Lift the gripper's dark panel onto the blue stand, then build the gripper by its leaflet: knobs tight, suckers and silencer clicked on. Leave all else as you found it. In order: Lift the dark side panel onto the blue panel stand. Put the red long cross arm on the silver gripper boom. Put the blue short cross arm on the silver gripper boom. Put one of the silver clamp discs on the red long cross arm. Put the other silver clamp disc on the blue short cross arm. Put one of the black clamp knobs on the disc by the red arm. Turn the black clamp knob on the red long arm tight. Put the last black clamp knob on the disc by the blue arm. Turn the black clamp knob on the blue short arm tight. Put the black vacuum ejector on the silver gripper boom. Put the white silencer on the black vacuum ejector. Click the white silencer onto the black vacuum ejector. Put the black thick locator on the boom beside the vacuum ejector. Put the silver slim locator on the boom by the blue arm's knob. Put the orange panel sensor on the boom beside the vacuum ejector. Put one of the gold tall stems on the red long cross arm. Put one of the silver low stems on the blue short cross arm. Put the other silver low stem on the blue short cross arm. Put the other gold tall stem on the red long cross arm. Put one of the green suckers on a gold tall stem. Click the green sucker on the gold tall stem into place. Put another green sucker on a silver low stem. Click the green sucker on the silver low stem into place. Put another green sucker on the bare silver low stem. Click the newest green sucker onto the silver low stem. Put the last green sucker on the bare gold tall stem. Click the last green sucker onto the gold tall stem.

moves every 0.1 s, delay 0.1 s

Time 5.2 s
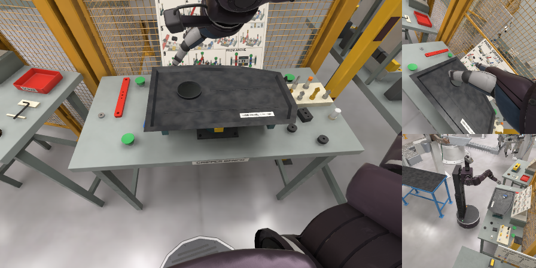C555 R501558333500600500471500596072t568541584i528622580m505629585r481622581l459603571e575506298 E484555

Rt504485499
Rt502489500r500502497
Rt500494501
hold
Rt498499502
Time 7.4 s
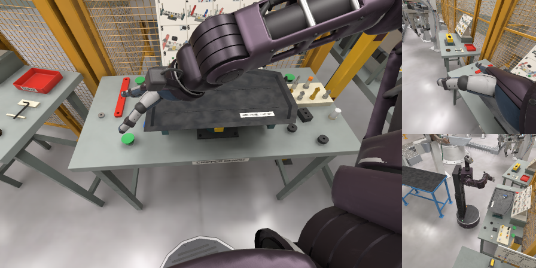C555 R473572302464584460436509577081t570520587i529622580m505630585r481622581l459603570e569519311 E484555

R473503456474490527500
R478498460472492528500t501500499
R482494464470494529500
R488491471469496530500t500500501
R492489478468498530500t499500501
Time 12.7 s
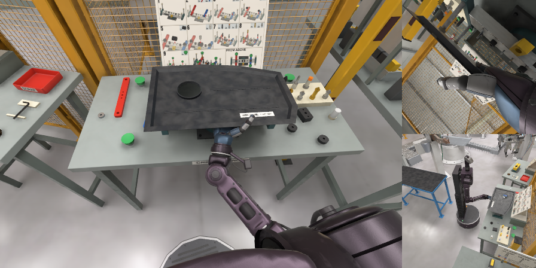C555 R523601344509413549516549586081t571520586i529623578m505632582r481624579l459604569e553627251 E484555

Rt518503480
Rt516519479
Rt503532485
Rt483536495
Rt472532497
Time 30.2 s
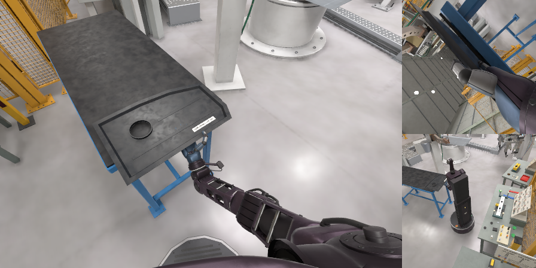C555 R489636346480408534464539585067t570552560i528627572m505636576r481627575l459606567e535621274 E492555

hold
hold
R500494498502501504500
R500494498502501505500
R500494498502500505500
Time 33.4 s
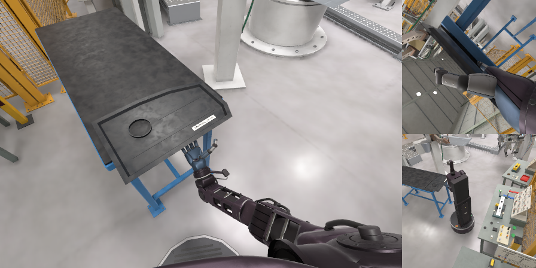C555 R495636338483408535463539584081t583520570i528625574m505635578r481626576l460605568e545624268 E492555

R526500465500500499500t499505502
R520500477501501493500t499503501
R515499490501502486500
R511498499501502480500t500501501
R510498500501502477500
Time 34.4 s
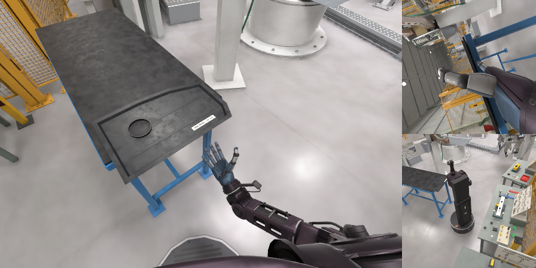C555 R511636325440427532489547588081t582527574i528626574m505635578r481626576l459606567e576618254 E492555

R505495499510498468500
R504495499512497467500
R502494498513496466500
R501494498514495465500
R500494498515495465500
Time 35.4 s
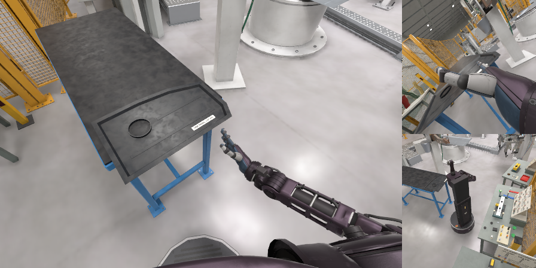C555 R511633323402519506506499600081t582526573i528626574m505635578r481626576l460606567e596603253 E492555

R492494499516490465500
R491495499515490466500
R490495499514489467500
R489495499512489468500
R489495499511489469500
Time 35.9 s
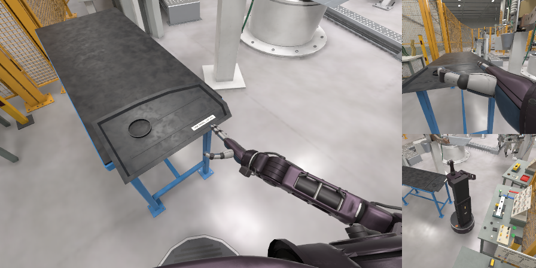C555 R509633322428569503481475595081t582526573i528626574m505635578r481626576l460606567e597599259 E492555

R488495499509489471500
R487495498508489472500
R487495498506489474500
R487496498505489476500
R487496498503489478500
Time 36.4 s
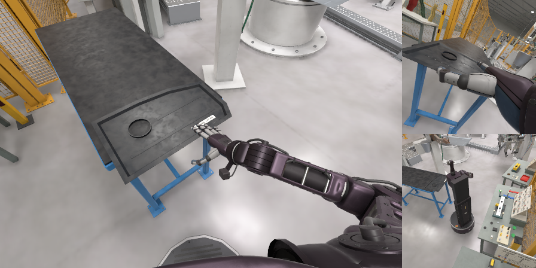C555 R505631322468594507452477585081t582526573i528626574m505635578r481626576l460606567e592598273 E492555

R487496498502491480500
R491496499501494487500
hold
hold
hold
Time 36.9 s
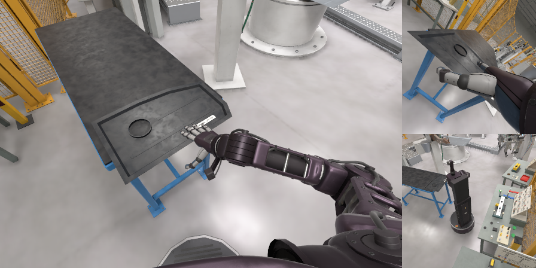C555 R501630321493599508437489577081t582526573i528626574m505635578r481626576l460606567e584599283 E492555

hold
hold
R499500499
hold
R499500499
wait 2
Rt499499502i500499501
Rt491490512i498492511m500495507r500494507l500499502
Rt471478524i495482519m500484517r503464525l502487513
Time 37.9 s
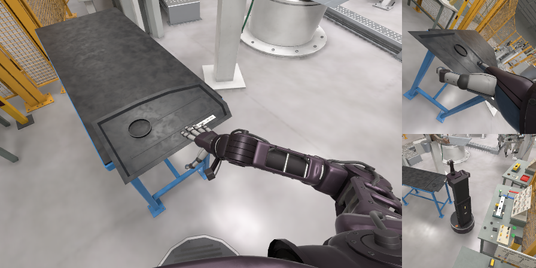C555 R501630321492599508437489577081t582526574i528626574m505635578r481626576l460606567e584599283 E492555

Rt446470527i493470524m500466524r508426515l513452520
Rt442475517m500463520r510417477l521432497
Rt458485505r507446457l519444471
Rt482494499i499492504m500486503
Rt494498499
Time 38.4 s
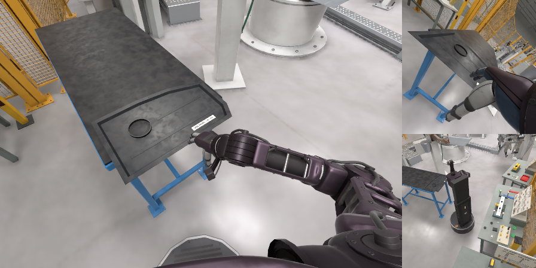C555 R501630321492599508437489577081t519492604i521594602m505595605r491535571l478536571e584599283 E492555

Rr500500495l500500493
Rr500500496l500500496
R499510500501500500500
R498524501
R497534503501500500500
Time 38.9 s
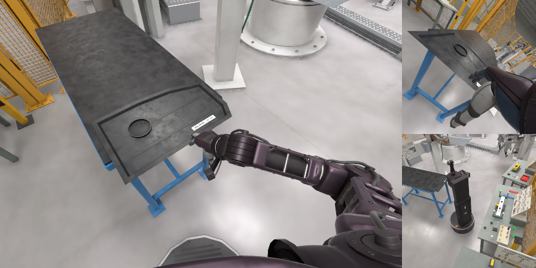C555 R501631321492599508437489577081t513490603i520590604m505589605r492533556l482532551e584599283 E492555

R495535505
R492527509501500500500
R487516515
R483506521
R479502525
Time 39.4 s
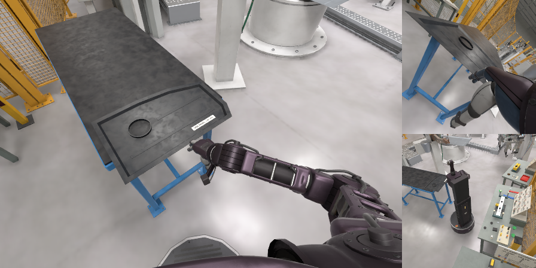C555 R498645325492599509437488577081t513490603i520590604m505589605r492533555l482532551e580605280 E492555

R476500528m500503500
R474501531m500506499
R474501532m500508499
R474501531500500499500m500509499
R475501530m500510499
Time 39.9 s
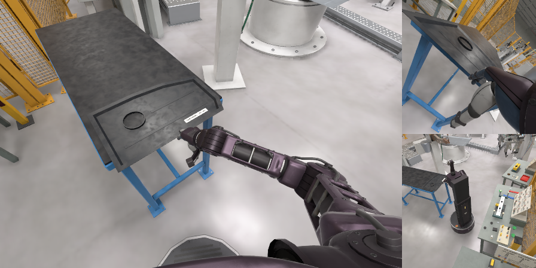C555 R487645338492599510437487577081t513490603i520589604m505584606r492533555l482532551e567606289 E492555

R475501530e471493520
R477500528m500509498
R479500525
R485500517m500508497
R491502510m500516497
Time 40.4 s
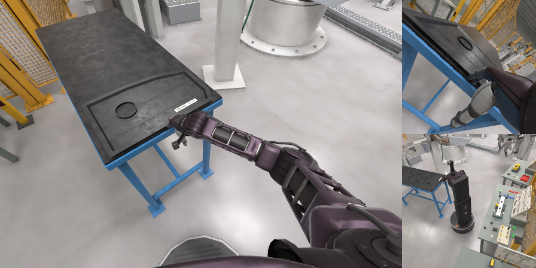C555 R477645351492599510437487577081t513490603i520587605m505581606r492533555l482532551e554603297 E492555

R494502507i500505498m500523497
Ri500506498m501527497
Ri500507497m501530495
Ri500508497m501534494
Ri500509497m501536493
R497501503t500509502i500500499m501508501
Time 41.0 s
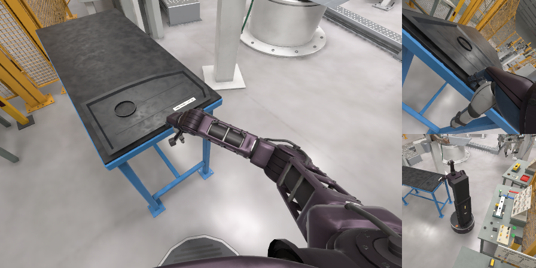C555 R475644354493599511437487577078t513490603i520585606m505575605r492533555l482532551e551603299 E492555

R503491499t500517502i500490500m501499501
R512481494499501500500i500488500m500493499
R529474490500504500500t500511500i500488500m500490499
R542475489500506500500t500503500i500498500m500499499l500501499
R550477490500508500500t500519498i500490500m500492499r499501498l500500498
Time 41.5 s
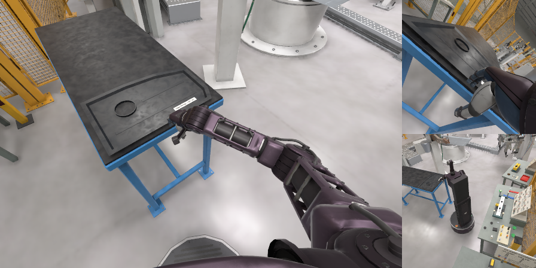C555 R479640351493599510438487578058t513505605i519576605m505575605r492533555l482532551e559602297 E492555

R551479492500509500500t500506500i500496500m500496500r499501500l500500499
R551480493500509500500t501518497i500489499m500489499r500501498l500500499e544485486
R551480493500509500500t500491500i500503500m500502501r500500501l500500501
R551480492500509500500
R550478492500509500500
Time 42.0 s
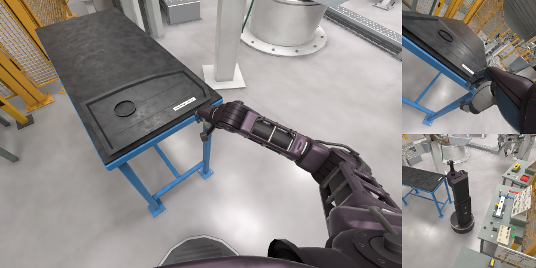C555 R502629348493599512449486585032t513521604i519565605m505565605r492534554l482533549e579596291 E492555

R547473493500508500500m500502500
R542468494500507500500
R535460495500506500500
R526453496500505500500
R515449497e514466504
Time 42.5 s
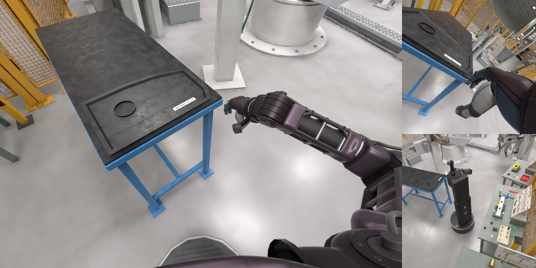C555 R527614345495599514463485592050t513508604i519571605m505571606r492534555l482533550e596584283 E492555

R507449498e510463509
R502466499e506473507
Re502488503
hold
R499500500
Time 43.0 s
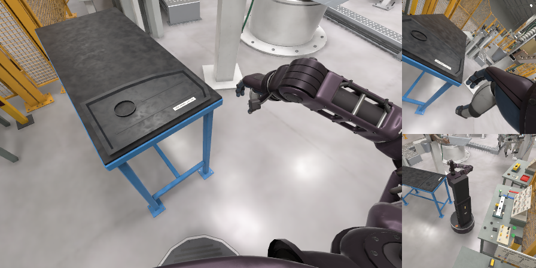C555 R532595344495599513465486593050t513508604i519571605m505571606r492534555l482533550e600571285 E492555

R499499500
B500499498
B502496490
B503491479
B505485468
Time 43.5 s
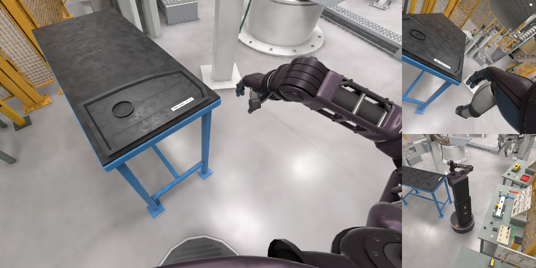C555 R532595344495599513465486593050t513508604i519571605m505571606r492534555l482533550e600571286 E492555

B506480458
B507476447
B508472438
B509469430
B510466425
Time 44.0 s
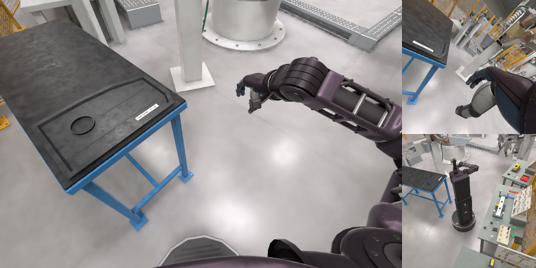C555 R532595344495599513465486593050t513508604i519571605m505571606r492534555l482533550e598571287 E492555

B510464421
B510462417
B510462416
B511462415
B511463417
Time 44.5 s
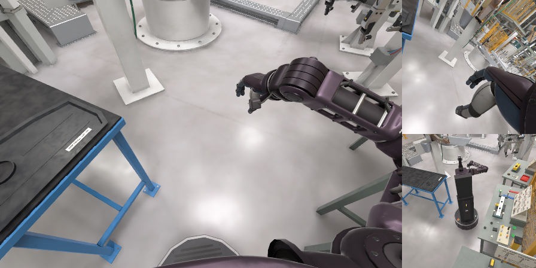C555 R532595344495599513465486593050t513508604i519571605m505571606r492534555l482533550e596571287 E492555

B510464420
B509466426
B509469433
B508473440
B507477449
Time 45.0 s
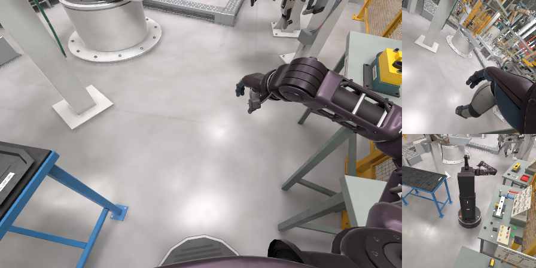C555 R532595344495599513465486593050t513508604i519571605m505571606r492534555l482533550e597571287 E492555

B506481458
B505486468
B503491480
B501496490
B502498493
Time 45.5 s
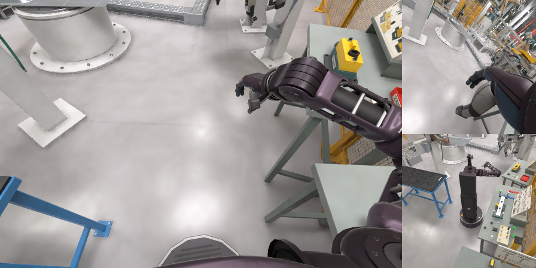C555 R531595344495599513465486593050t513508604i519571605m505571606r492534555l482533550e599571286 E492555

B506498486
B512496474
B517494463
B521491452
B525489443
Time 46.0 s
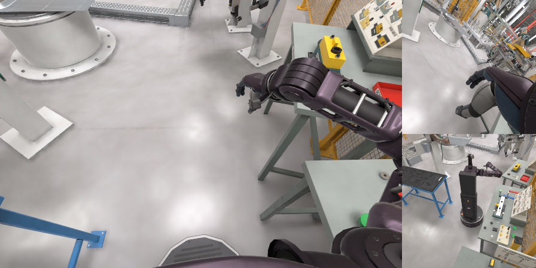C555 R532595344495599513465486593050t513508604i519571605m505571606r492534555l482533550e599571286 E492555

B528488435
B531487428
B533485423
B535484419
B536484416
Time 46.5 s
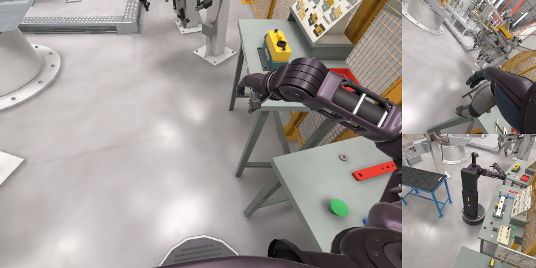C555 R532595344495599513465486593050t513508604i519571605m505571606r492534555l482533550e598571286 E492555

B536483414
B536484416
B535484418
B533485423
B531486427
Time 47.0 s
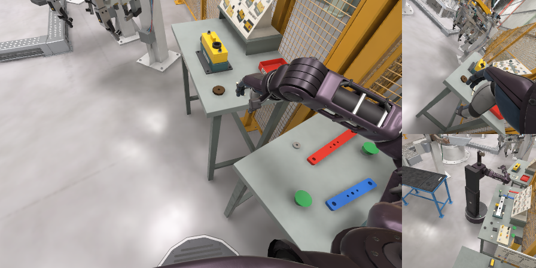C555 R532595344495599513465486593050t513508604i519571605m505571606r492534555l482533550e598571286 E492555

B528488435
B525489441
B521491452
B517493462
B512496473
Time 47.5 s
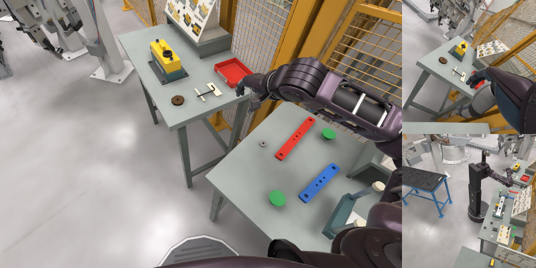C555 R532595344495599513465486593050t513508604i519571605m505571606r492534555l482533550e599571285 E492555

B507498483
hold
hold
hold
hold
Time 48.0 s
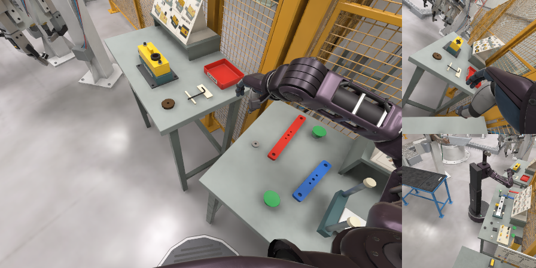C555 R532595344495599513465486593050t513508604i519571605m505571606r492534555l482533550e600571286 E492555

hold
R514507503498496499500t500503500i500499500m500499500
R529515506496492498500t500508500i500497500m500496499r500500499l500500499
R541524508495489498500t500504500i500499500m500498500r500499500l501500500
R542531509495489498500t500499500i500499500r500500501
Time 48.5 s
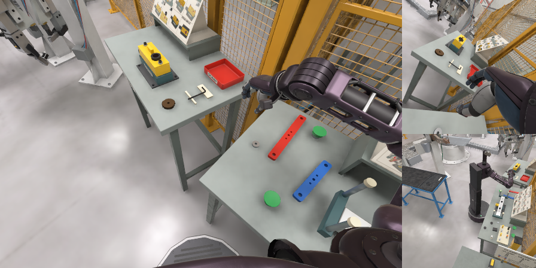C555 R539599346496599509458490590044t513513604i519569605m505568605r492534555l482533550e603570282 E492555

R542536509495489497500r500500501
R540537509495489496500
R539537509495489496500
R540538509495489496500
R540537509496489496500
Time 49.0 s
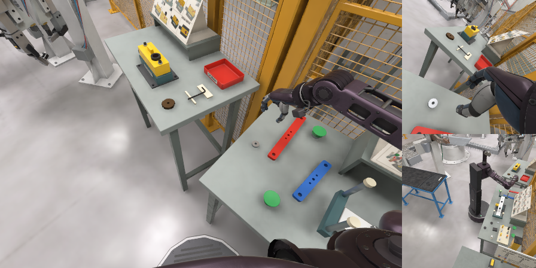C555 R560617350500600500442500581046t513510604i519569605m505569605r492534556l483533550e607568275 E492555

R540538508496489496500
R538538508496489496500
R536539508496489495500
R530540507497491496500
R523538505498493496500
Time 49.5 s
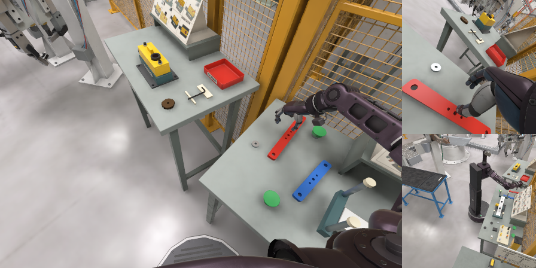C555 R579636354506600493428509569046t513510604i519569605m505569605r492534556l483533550e603574279 E492555

R513526502
hold
hold
hold
hold
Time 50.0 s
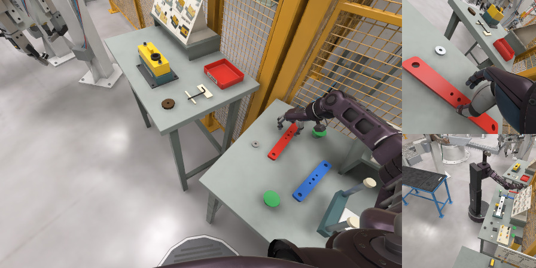C555 R584645355509599492425512565046t513510604i519569605m505569605r492534556l483533550e599580282 E492555

hold
R500498500
hold
hold
R499499499
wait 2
R501512495500501500500t500505500i500495500m500495500
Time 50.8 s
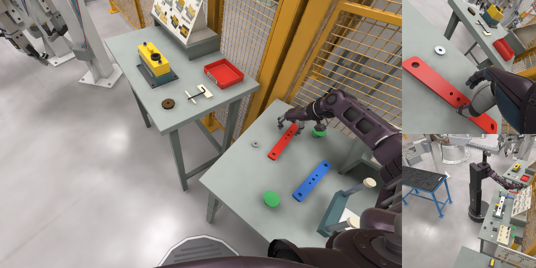C555 R584644355509599492425512565046t513510604i519569605m505569605r492534556l483533550e599580282 E492555

R502522492
R501520493500501500500t500505500i500495500m500495500
Rt500504500i500495500m500495500
Rt500499500i500495500m500495500
Rt500499500m500495500
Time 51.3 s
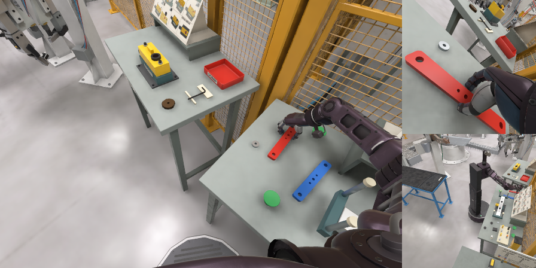C555 R585650354508599493426511567036t513514605i519563605m505562605r492534556l483533550e599582282 E492555

Ri500495500m500495500
Ri500495500m500495500
Ri500495500m500495500
Ri500495500m500499500
R501503497i500495500
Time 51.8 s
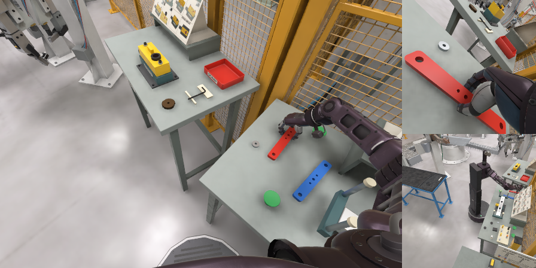C555 R585650354508599493426511567032t513513605i520558605m505556606r492534556l483533550e599582281 E492555

Ri500495500
R501503498t500502500i500498500m500499500
Rt500509499i500497499m500495498r500500499l500500499
Rt501516497i499494498m500492497r500500497l500500498
R495494495t501520496i499491497m499491496
R486477491l501500498
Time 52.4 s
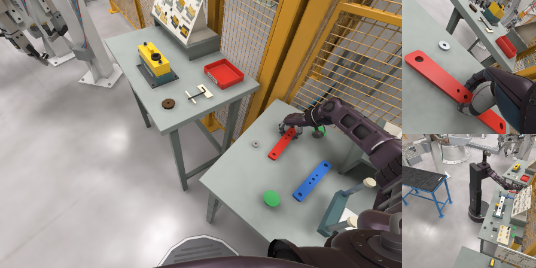C555 R585650354509599493426511566028t513515604i520555605m506555605r492534554l482533549e599582281 E492555

R475461487t501519496i499490497m499490496r500500498l501500498
R466454482r500500498
R462457480t502519496r500500498l500500498e515475489
R462459480e512477491
R462460480r500500498l500500498
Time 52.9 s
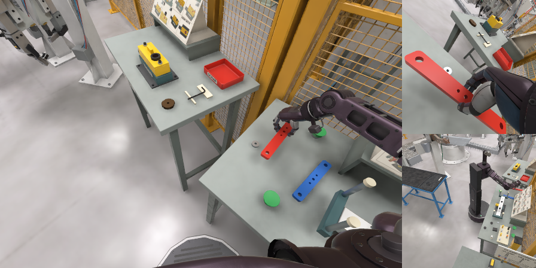C555 R571633346510599492426512566027t512515604i520555605m505555605r492533551l483533546e606573275 E492555

R461461479
R460461479
R460462479r500501498l500501499
R460462480
R460463480
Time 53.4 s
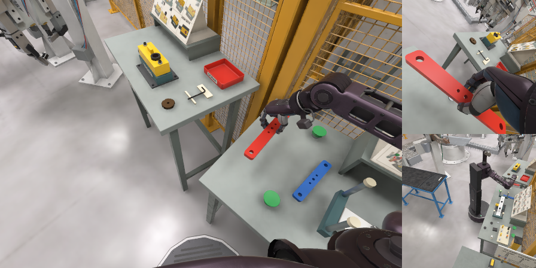C555 R553614336510599492426512567027t513515605i520555605m505555605r492534549l482533544e608566274 E492555

R460465479
R459468478
R466475482e491498517
R481487490
R494496497
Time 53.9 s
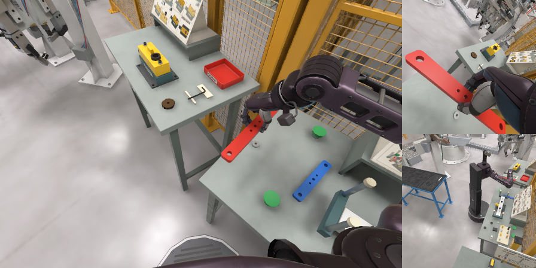C555 R535600327509599493426512567027t513515605i520555605m505555605r492534548l482534544e605566280 E492555

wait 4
R498499499
hold
hold
hold
B499498496
